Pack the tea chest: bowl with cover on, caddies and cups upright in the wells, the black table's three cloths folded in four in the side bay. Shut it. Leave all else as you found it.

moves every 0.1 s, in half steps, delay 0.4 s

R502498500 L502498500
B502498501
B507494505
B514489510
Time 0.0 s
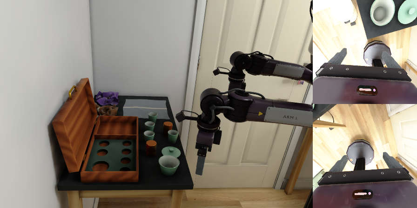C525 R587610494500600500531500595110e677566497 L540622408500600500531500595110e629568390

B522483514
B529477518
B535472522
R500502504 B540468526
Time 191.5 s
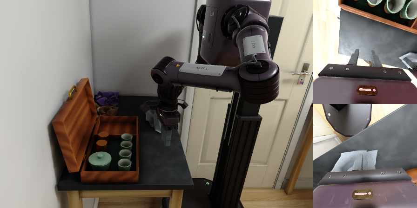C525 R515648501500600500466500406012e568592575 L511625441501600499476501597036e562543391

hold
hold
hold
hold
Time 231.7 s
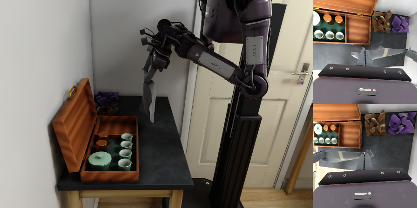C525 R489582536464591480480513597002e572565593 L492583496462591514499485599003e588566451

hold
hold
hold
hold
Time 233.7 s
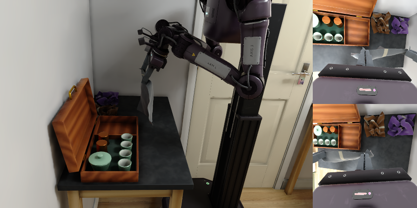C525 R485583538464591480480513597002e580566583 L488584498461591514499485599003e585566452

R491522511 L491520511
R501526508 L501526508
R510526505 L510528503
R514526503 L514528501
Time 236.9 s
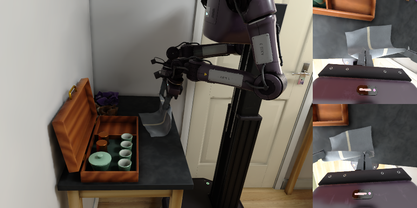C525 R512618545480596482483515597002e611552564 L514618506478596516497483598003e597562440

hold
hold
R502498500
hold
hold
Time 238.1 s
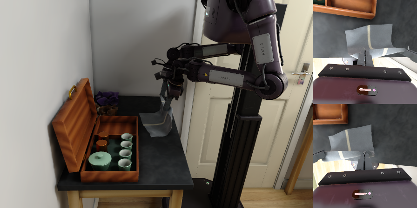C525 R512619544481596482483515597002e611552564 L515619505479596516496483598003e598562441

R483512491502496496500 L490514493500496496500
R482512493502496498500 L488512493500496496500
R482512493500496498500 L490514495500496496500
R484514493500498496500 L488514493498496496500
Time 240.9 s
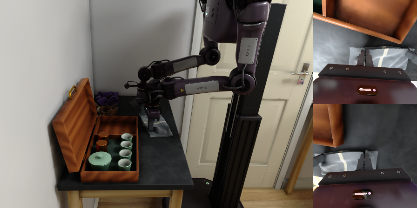C525 R487645534500599488472512595002e572567562 L497645497499599512473488596003e582567465

hold
hold
R502500500500500500510 L502500500500500500510
hold
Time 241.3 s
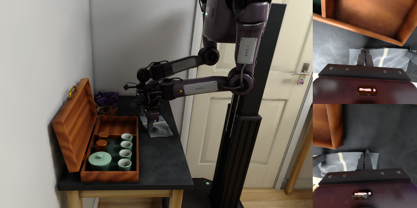C525 R486646534500599488472512595002e571567561 L497646497500599512473488595003e581567465

L502498500
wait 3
R502498502500500500509 L502500500500500502509
R500498506 L504500496
R499498508500500500510 L505498492500500500509
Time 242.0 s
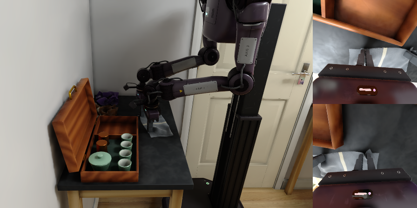C525 R486646534501599488472512595012e571567561 L497646497500599512473488595011e581567465

R499498508 L503498490
R499498508500500500509 L503498492500500500509
R499500510 L505498492
R499500510 L505500490
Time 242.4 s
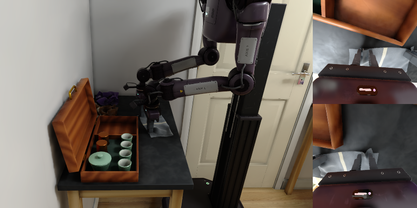C525 R486646535501599488472512595021e571567561 L497646497499599512473488595022e582567465

R499498508 L505500490
R500498506 L505498492
R500498504
hold
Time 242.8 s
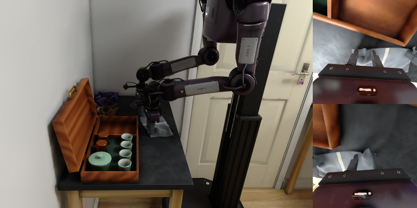C525 R486646536501599488472512595040e571567561 L498646495499599512473488595040e582567465

hold
hold
R502490502500500500503 L502490500500500500503
R502480504500500500508 L502480498500500500509
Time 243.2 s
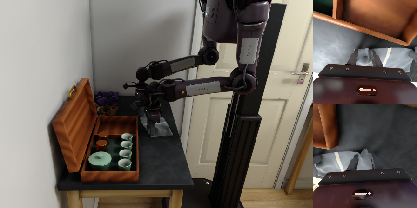C525 R485646538501599488472512595040e570567562 L498646493499599512473488595040e583567464

R499464508 L504464498
R497452514500502500510 L506452500500500500513
R492450530504506502500 L507456511496500500500
R485454545506512504500 L509468521492500499503
R478462555508514505500 L508476527492502499500
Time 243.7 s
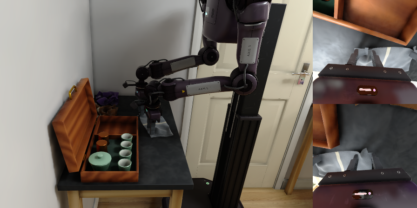C525 R485644538501599488472512595040e571567562 L498644493499599512473488595040e584567465

R476468561508516505500 L508482531492502499500
R474468562508516507500 L510484533492500499500
R476468561508516507500 L510486535492500499506
R476470561508514507500 L512490535492500499500
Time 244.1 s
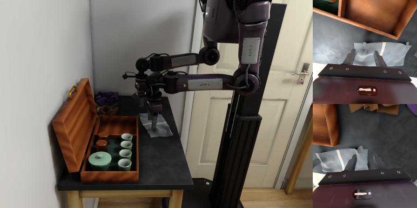C525 R484635543499599490475510596050e572567565 L499636495499599510473490596056e585567463

R472472558506510506500 L512494537494502500504
R464474556503506508500 L509498541
R460478553501502510500 L507502543500500500503
R463482548499500508500 L507504541
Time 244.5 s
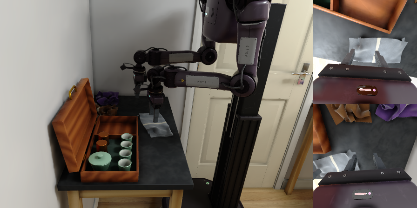C525 R477627558494600496488503599050e570568570 L501631502500600503473497596062e581568459

R467482542499500508500 L508504537
R478486531500500506500 L506504524
R487490519500500504500 L505502514
R495496508 L504502506
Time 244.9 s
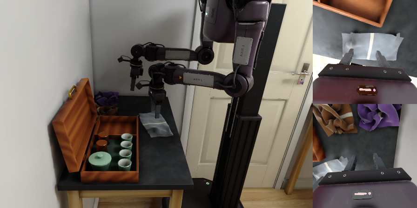C525 R469621571487599499493500600050e567568572 L503631511500600500474500597069e576568459

R500498500
hold
hold
hold
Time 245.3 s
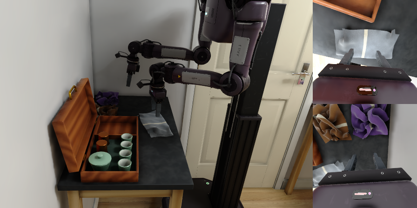C525 R463619578483599498493501600050e563568570 L504632517500600500474500596069e574568461

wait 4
L502502498
R502498498 L502508498
L502516498
L500522498
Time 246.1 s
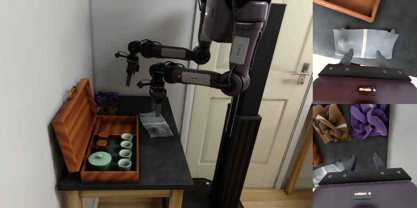C525 R463619578483599499493500600050e563568570 L504633518500600500474500597069e574568461

L500528498
R502498498 L500530498
L502530498
L500530498
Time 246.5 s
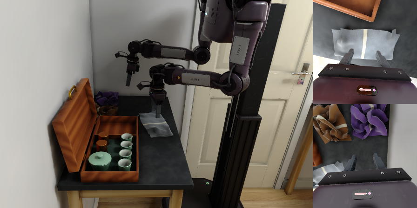C525 R463619578483599499493500600050e563568570 L504635517500600500474500597069e574568461

L500528498
L502526498
L502518498
L502510498
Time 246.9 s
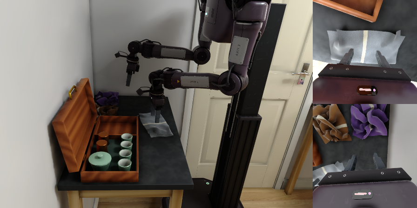C525 R463619578483599499493500600050e563568570 L503642517500600500474500597069e573568462

L502504498
hold
hold
hold
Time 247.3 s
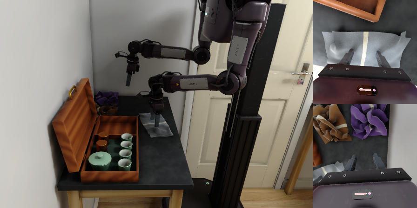C525 R463619578483599499493500600050e563568570 L503647517500600500474500597069e572568463

hold
L500502498
L500504498
L502502500
L502502500498500500494
hold
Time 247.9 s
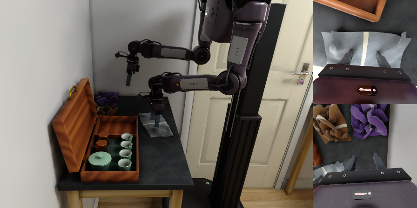C525 R463619578483599499493500600050e563568570 L503648517500600500474500597069e572568463

L502504498
hold
L502504498500500500500
hold
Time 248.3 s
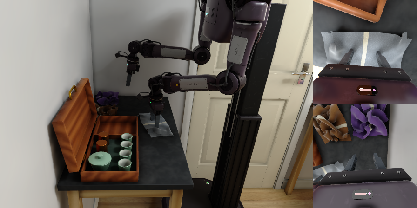C525 R463619578483599499493500600050e563568570 L503648517500600499474501597068e571568463

L504504498500500500492
hold
hold
hold
L502504496500500500493
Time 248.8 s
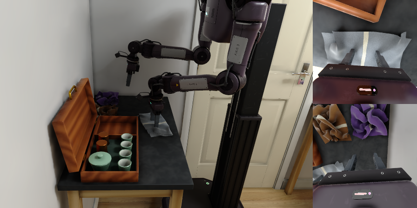C525 R463619578483599499493500600050e563568570 L503648517500600500474500597063e571568463

hold
hold
hold
L504504498498500500492
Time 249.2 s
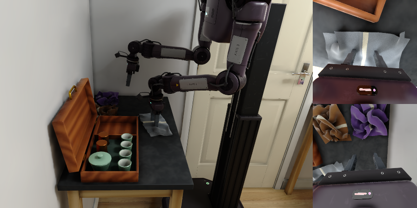C525 R463619578483599499493500600050e563568570 L503648517500600500474500597049e571568463

hold
hold
L504506496
L504506496500500500493
L504504496
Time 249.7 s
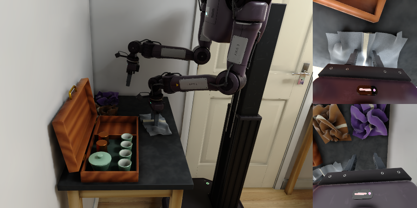C525 R463619578483599499493500600050e563568570 L503648517500600500474500597041e571568463

hold
hold
L504506498500500500492
hold
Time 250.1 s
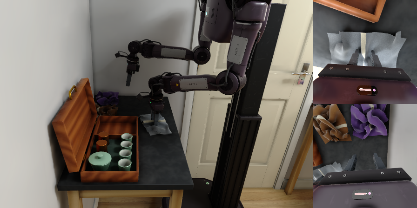C525 R463619578483599499493500600050e563568570 L503648517499600500474500596034e571568463

L504504496
hold
L504506496500500500492
hold
hold
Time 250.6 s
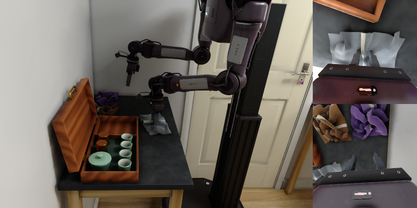C525 R463619578483599499493500600050e563568570 L503648517499600500474500596027e571568463

hold
L504504496498500498492
L504506496
hold
hold
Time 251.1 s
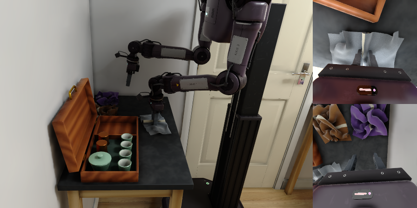C525 R463619578483599498493500600050e563568570 L503648517499600500474499596020e572568463

L504504496500500500494
L504504496500500500494
hold
L504506496
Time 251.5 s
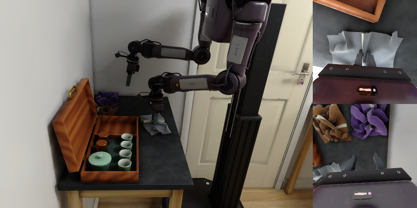C525 R463619578483599499493500600050e563568570 L503648517500600500474500596012e571568463

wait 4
L504504496
hold
hold
L504506496
hold
hold
hold
L504504496
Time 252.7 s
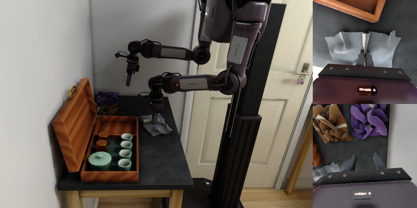C525 R463619578483599499493500600050e563568570 L503648517500600500474500596004e571568463

hold
hold
L504506496
hold
hold
hold
L504504496
hold
hold
L504506496
hold
hold
hold
L504504496
hold
hold
L504506496
hold
hold
L504504496
hold
hold
L504506496
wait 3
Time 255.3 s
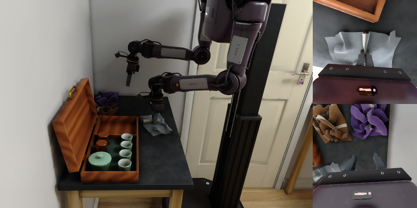C525 R463619578483599499493500600050e563568570 L503648517500600500474500596004e571568463

L504504496
hold
hold
L504506496
hold
hold
hold
hold
L504504496
hold
hold
L504506496
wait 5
L504504496
hold
hold
L502498496500500500497
hold
L502492498500502500500
L504484498500502500505
L504480498
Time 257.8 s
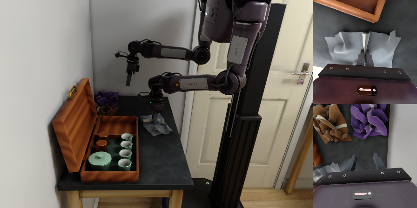C525 R463619578483599499493500600050e563568570 L503648517500600500474500596004e571568463

L502480498
L502478498
L502478498
L502480498
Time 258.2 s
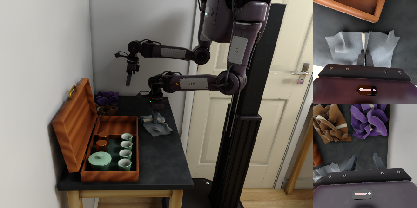C525 R463619578483599499493500600050e563568570 L503646517500600500474500597003e572568463

L500482500
L502486500
L502490500
hold
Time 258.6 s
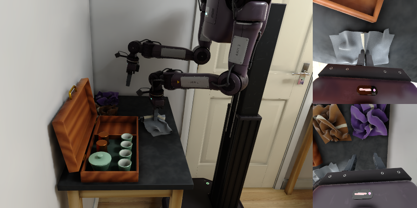C525 R463619578483599499493500600050e563568570 L503642517500600500474500597003e573568462

hold
hold
L502496498
L502492498500502500500
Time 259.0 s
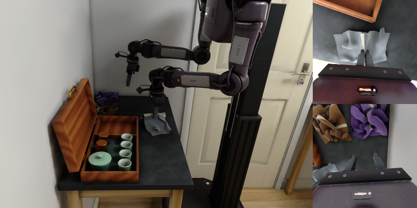C525 R463619578483599499493500600050e563568570 L503639517500600500474500597003e573568461

L502486500
L500480500
L500478500500502500500
L502476500
L502474500500502500500
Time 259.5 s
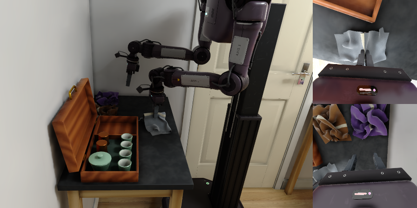C525 R463619578483599499493500600050e563568570 L503638517500600500474500597003e573568461

L502474500500504500500
L502476500
L502476500500502500500
L500476500
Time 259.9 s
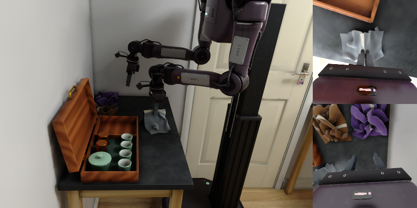C525 R463619578483599499493500600050e563568570 L503634517500600500476500597003e573568461

L500480500500502500500
L502486500
L502490500
L502494500
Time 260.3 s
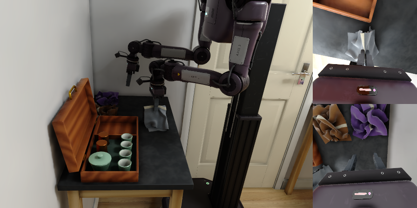C525 R463619578483599499493500600050e563568570 L503628518500600500478500598003e573568461

hold
hold
hold
hold
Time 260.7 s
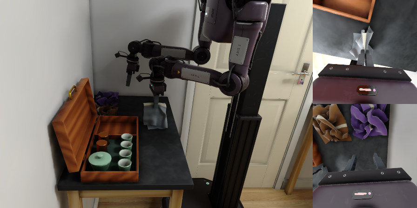C525 R463619578483599499493500600050e563568570 L503625518500600500479500598003e573568461

hold
hold
hold
hold
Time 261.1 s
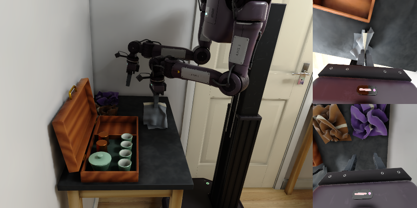C525 R463619578483599499493500600050e563568570 L503625518500600500479500598003e573568461

L500496500
L498490502500502500500
L496482504
L495476508500502500500
L493472510500504500500
L489470509500504500500
L487470511500504500500
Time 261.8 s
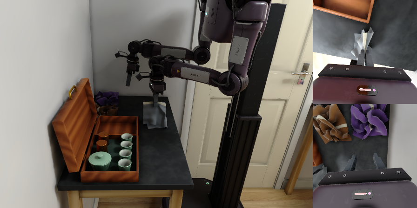C525 R463619578483599499493500600050e563568570 L502624519500600500480500598003e573568461

L485472513500504500500
L481476513502504502500
L477480512502504502500
L475484512502504502500
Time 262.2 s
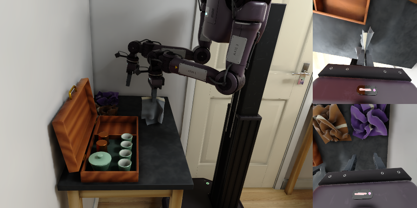C525 R463619578483599499493500600050e563568570 L500618520500600500482500598003e570568463

L473488514504504504500
L471492514504504504500
L471494512504502504500
L471496512504502504500
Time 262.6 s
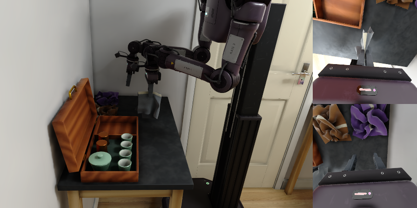C525 R463619578483599499493500600050e563568570 L495613524499600501485499599003e566567467

L473496512502504504500
L482496507
L492498501
L500498500502500500500
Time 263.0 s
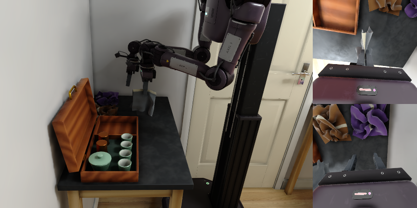C525 R463619578483599499493500600050e563568570 L488611527497600503487497599003e562566470

hold
hold
hold
hold
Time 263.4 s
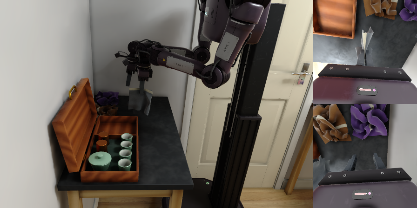C525 R463619578483599499493500600050e563568570 L484611529496600503489496599003e559565472

hold
hold
hold
hold
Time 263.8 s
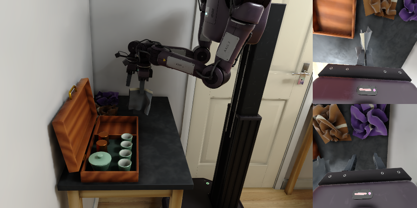C525 R463619578483599499493500600050e563568570 L485611529496600504489496599003e559565472

hold
hold
hold
hold
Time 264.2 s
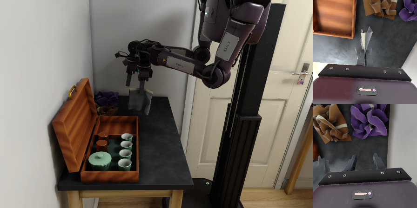C525 R463619578483599498493500600050e563568570 L485611529496600504489496599003e559565472

hold
hold
hold
hold
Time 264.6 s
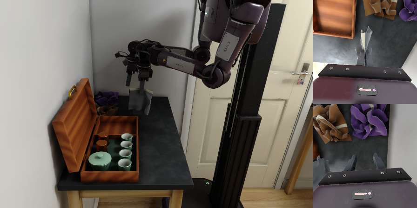C525 R463619578483599498493500600050e563568570 L485611529496600504489496599003e559565472

R502498496 L502498496 B500500499
R501498492502498502500 L501498492500498500500 B500500497
R497498486 L501498488 B500500494
R493498482500496500500 L501498484500496500500 B500500490
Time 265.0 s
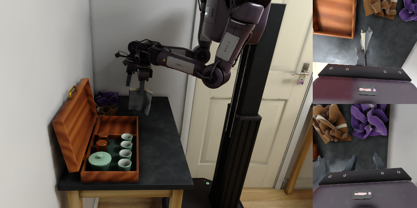C525 R463619578483599498493500600050e563568570 L485611529496600504489496599003e559565472

R491498477500494500500 L501500480500494500500 B500500487
R489498471500494500500 L501500476500494500500 B500500484
R487498467500492500500 L501500472500494500500 B500500482
R487498464500492500500 L499498470500492502500 B500500480
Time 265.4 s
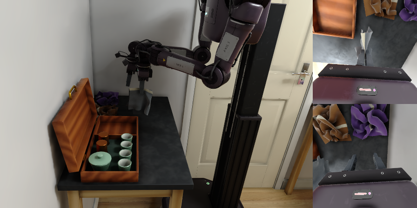C525 R463619578482598499493500600050e563568571 L484611529496600504489496599003e559565472

R486498462500492500500 L498498470500492502500 B500500479
R484498462500492500500 L500498468500492500500 B500500479
R485498460500492500500 L499498466500492500500 B500500478
R485498461500492500500 L499500468500492500500 B500500478
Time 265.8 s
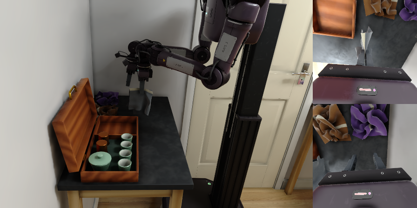C525 R463619578483599499493500600050e563568572 L485611529496600504489496599003e558566471

R486498465500492500500 L500498470500492500500 B500500479
R487498465498492502500 L500500472500492500500 B500500481
R487496469498492502500 L500500474500492500500 B500500483
R489498473500494500500 L500498478500494500500 B500500485
